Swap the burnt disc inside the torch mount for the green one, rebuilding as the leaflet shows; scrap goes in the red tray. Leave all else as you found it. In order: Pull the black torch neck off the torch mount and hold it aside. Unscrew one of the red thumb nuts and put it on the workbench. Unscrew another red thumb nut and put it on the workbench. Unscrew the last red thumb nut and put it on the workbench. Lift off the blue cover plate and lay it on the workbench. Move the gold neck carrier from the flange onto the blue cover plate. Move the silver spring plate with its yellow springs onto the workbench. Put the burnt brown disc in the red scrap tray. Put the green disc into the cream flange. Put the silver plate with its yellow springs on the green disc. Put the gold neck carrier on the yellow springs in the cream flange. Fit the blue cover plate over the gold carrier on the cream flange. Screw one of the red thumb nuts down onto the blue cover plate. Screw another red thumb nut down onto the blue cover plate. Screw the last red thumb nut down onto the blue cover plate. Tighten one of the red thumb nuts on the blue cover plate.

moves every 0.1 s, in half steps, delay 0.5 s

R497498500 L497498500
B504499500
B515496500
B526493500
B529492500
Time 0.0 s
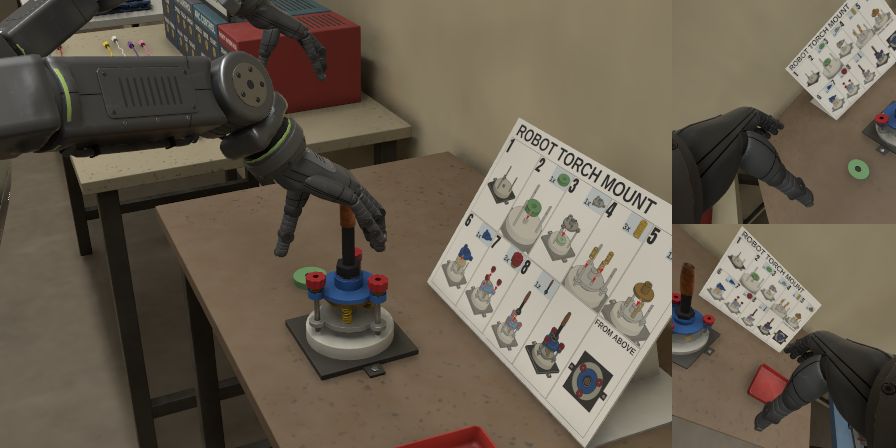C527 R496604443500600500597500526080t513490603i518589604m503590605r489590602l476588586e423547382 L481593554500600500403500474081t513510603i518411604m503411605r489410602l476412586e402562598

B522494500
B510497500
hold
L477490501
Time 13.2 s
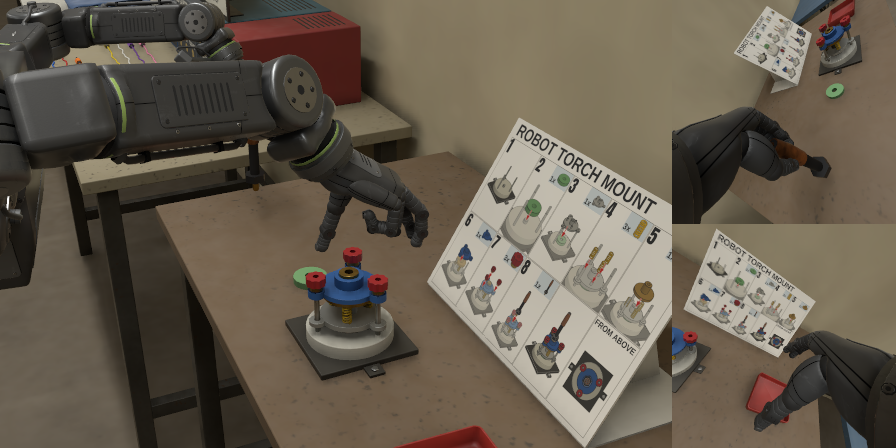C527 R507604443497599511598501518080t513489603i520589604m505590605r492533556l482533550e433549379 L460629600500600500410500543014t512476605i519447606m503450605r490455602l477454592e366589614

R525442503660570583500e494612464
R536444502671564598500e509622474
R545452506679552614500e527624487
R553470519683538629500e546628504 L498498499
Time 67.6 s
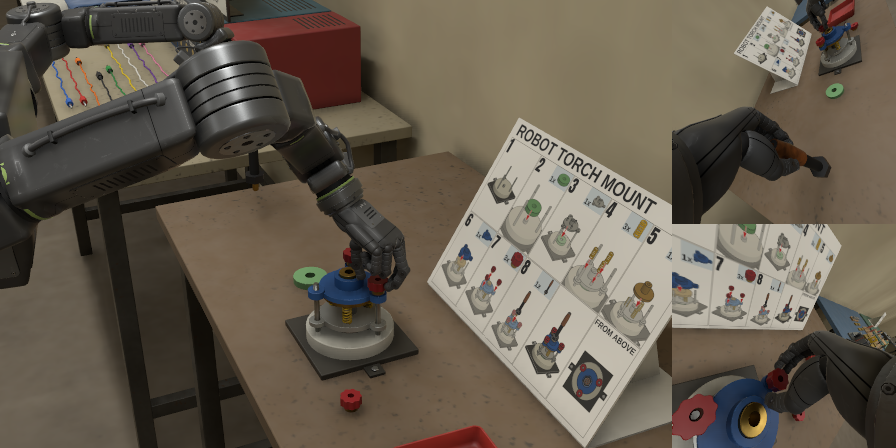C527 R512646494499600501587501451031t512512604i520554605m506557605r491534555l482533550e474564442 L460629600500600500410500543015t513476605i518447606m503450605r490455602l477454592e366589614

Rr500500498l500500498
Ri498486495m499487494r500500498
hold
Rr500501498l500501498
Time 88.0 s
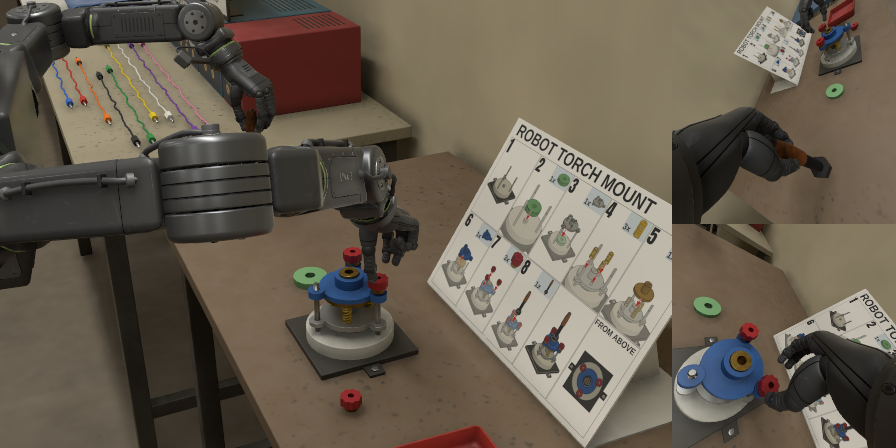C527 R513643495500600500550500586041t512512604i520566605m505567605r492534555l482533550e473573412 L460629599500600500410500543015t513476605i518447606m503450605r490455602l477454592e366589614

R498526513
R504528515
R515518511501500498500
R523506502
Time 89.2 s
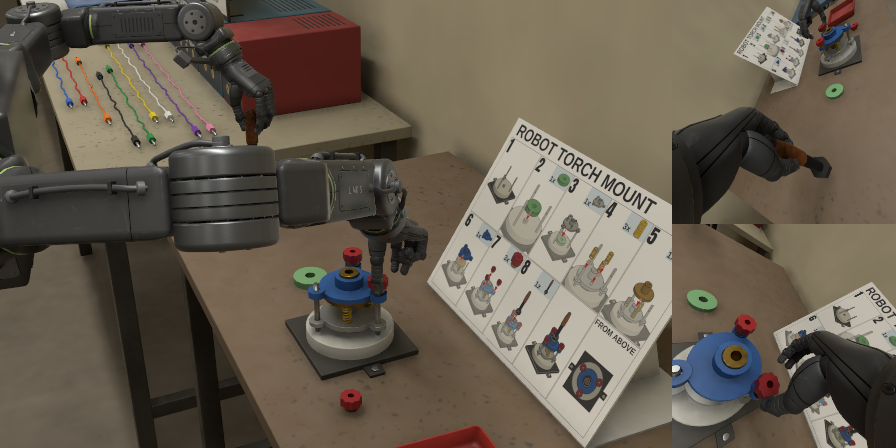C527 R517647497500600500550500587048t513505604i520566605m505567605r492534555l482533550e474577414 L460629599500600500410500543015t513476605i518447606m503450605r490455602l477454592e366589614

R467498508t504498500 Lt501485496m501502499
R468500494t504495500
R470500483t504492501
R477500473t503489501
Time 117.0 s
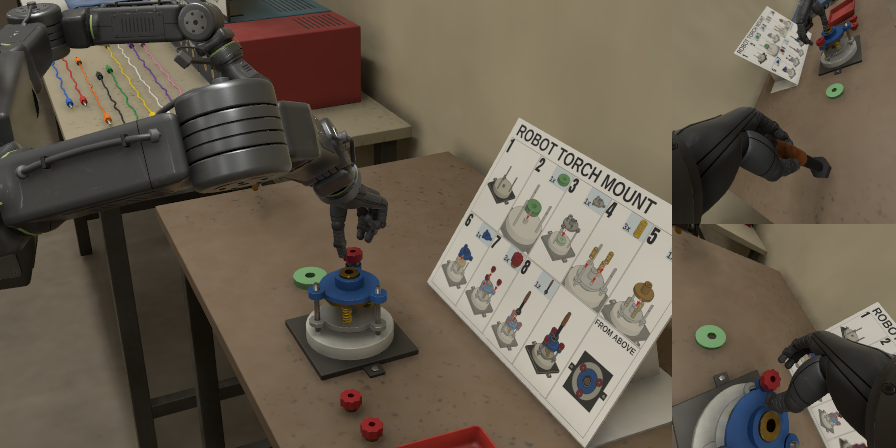C527 R504642514500600500563500578043t511511604i520567605m506567605r492534555l482533550e475568428 L460629600500600500410500543015t513476605i518447606m504450605r490455602l477454592e366589614

hold
hold
hold
R497500498
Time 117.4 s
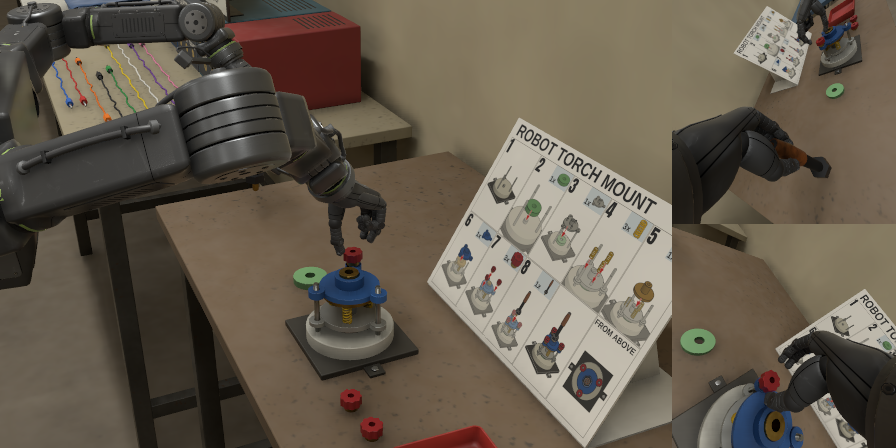C527 R504642514500600500571500570042t512512604i520567605m506567605r492534555l482533549e475566430 L460630600500600500410500543015t513476605i518447606m504450605r490455602l477454592e366589614

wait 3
R500512507
R502524514
R509526514
R516518505500500500500
R524506495
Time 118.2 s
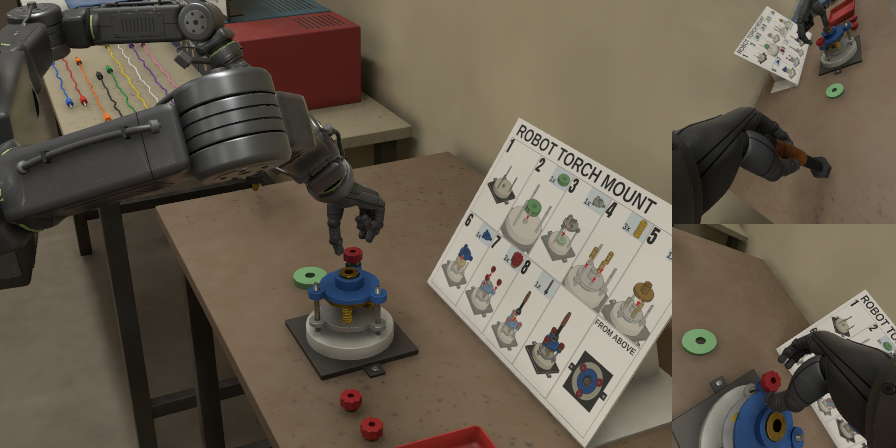C527 R503642514500600500571500571042t512512604i520567605m506567605r492534555l482533549e475566430 L460630600500600500410500543015t513476605i518447606m504450605r490455602l477454592e366589614

R528502489
R530500493t499505500
R530500503t498508500
R524500515t498509500
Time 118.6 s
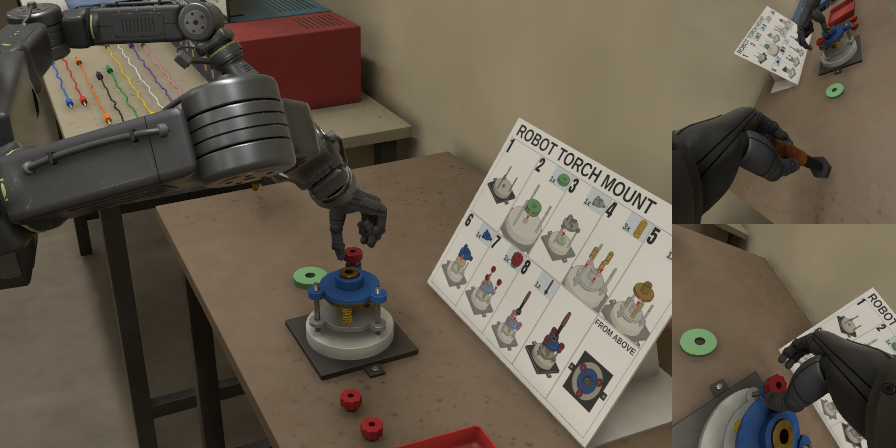C527 R505646517500600500571500571044t513511604i520567605m506567605r492534555l482533549e476569432 L460630600500600500410500543015t513476605i518447606m504450605r490455602l477454592e366589614

R515498523t500510500
R501498528t502510500e501502533
R490496530t504508500
R478498523t505504500
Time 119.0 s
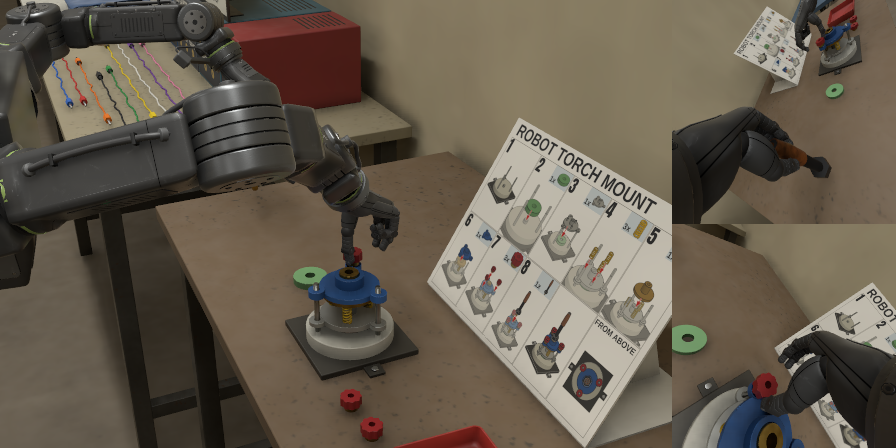C527 R509647516500600500571500571048t513506604i520567605m506567605r492534555l482533549e476570433 L460629599500600500410500543015t513476605i518447606m504450605r490455602l477454592e366589614

R471498516
R469498502t504497500
R469498492t503494500
R475498479t502492501
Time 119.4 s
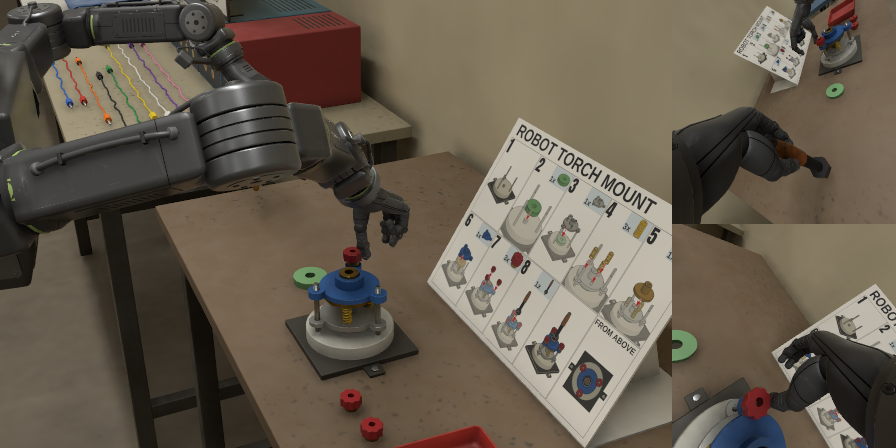C527 R512647520500600500571500571039t508515604i520567605m506567605r492534555l482533549e476571436 L460630600500600500410500543015t513476605i518447606m504450605r490455602l477454592e366589614

R483500473t500491501
R494500468t497490501
R505500466t495490500e498494479
R518500469t493492500
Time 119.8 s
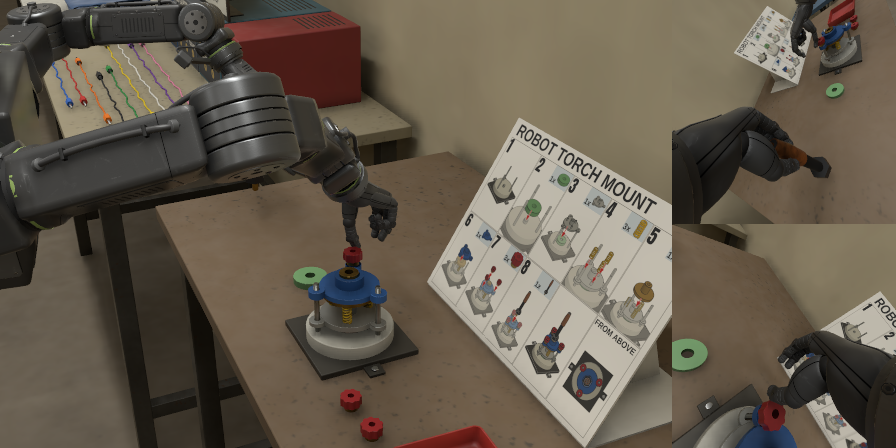C527 R508647523500600500571500571034t514520604i520567605m506567605r492534555l482533549e476570439 L460630600500600500410500543015t513476605i518447606m504450605r490455602l477454592e366589614

R526500475t491495500
R531500488t491500500
R530498503t493504500
R521498515t498505500
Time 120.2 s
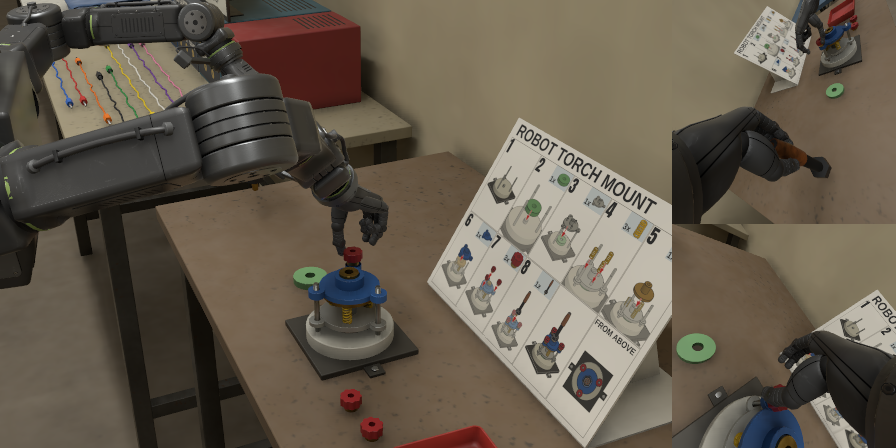C527 R505647519500600500571500571040t519514605i520567605m506567605r492534555l482533549e476570435 L460630600500600500410500543015t513476605i518447606m504450605r490455602l477454592e366589614

R513498522t501505500
R501498526t503504500
R491498526t505504500
R479498522t507504500
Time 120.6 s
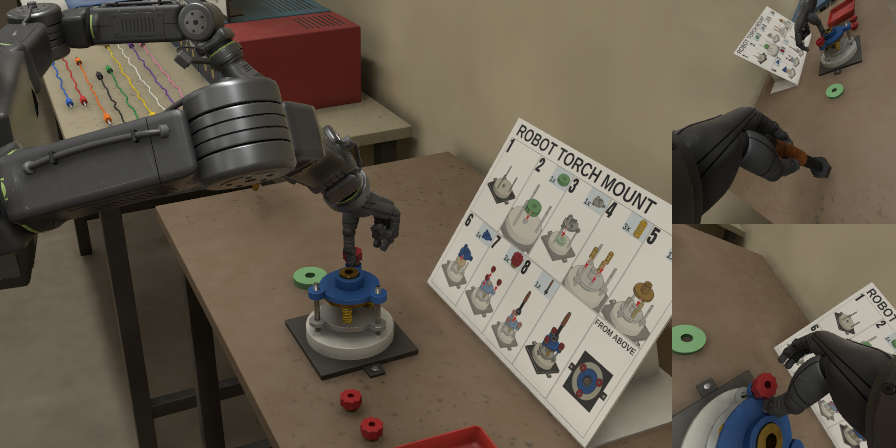C527 R510647516500600500571500571048t511506604i520567605m506567605r492534555l482533549e476569433 L460629599500600500410500543015t513476605i518447606m504450605r490455602l477454592e366589614

R470498517t509502500
R465500507t510499501e497490510
R465500494t510494501
R471500479t507491501
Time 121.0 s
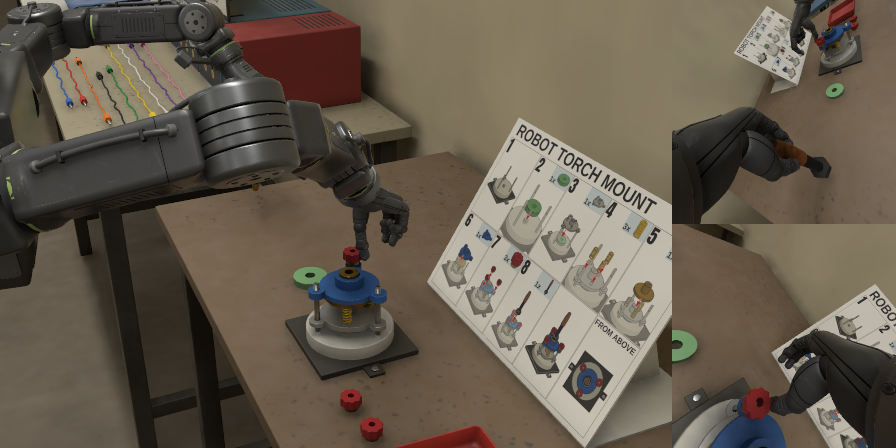C527 R512647520500600500571500571044t506510604i520567605m506567605r492534555l482533549e476571437 L460630600500600500410500543015t513476605i518447606m504450605r490455602l477454592e366589614

R481500471t502491501
R495500466t498495501
R505500469t495497500
R517498473t494500500 Lt501486496
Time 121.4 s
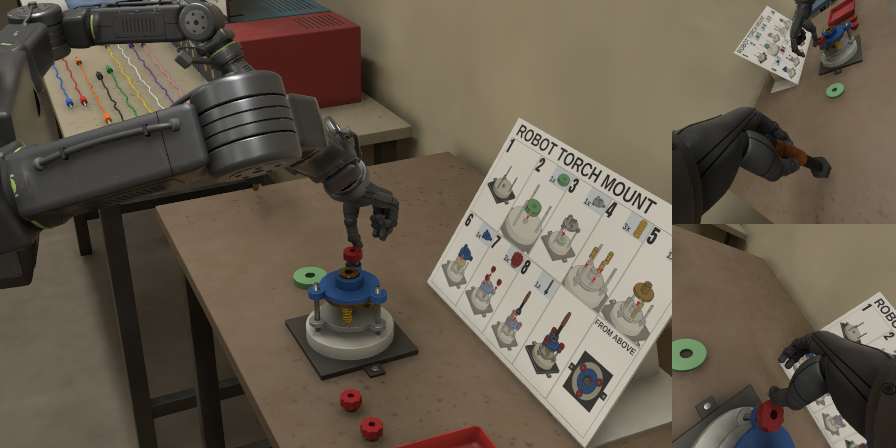C527 R508646523500600500571500571034t514520603i520567605m506567605r492534555l482533549e476570439 L460630600500600500410500543015t513476605i518447606m504450605r490455602l477454592e366589614

R525498479t492501500
R530498490t491504500
R532500501t492507500
R524500515t495509499
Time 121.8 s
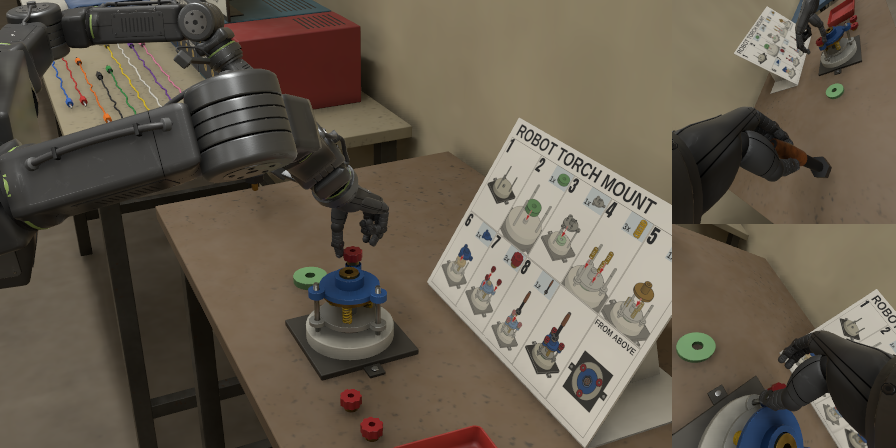C527 R505647519500600500571500571044t519510605i520567605m506567605r492534555l482533549e476569436 L460629600500600500410500543015t513476605i518447606m504450605r490455602l477454592e366589614

R515498523t498508499
R500496527t500505499
R490496527t502503500
R480498520t504501500e498496526
